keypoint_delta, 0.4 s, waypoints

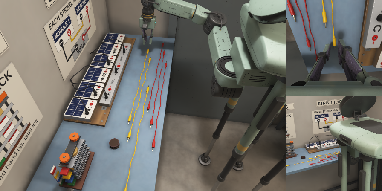R 21 720 1101, 0 100 -3, -97 0 25, 20. Camera 806, 0 74 68, 100 1 0

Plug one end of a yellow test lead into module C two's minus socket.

R498565489502501508501501502
